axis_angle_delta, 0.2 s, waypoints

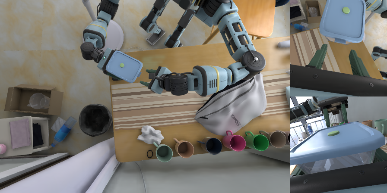R 581 88 892, -22 98 5, 98 22 0, 103. L 557 207 939, 15 -68 -72, -98 -21 -1, 52. Camera 732 340 1861, -11 -8 -99, -63 78 0

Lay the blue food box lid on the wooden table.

right position: 0.0 -0.1 0.0; rotation: -0.72 -0.69 -0.01 0.3; gripper: 9.3
left position: 0.1 -0.5 1.2; rotation: 0.98 0.19 0.00 9.6
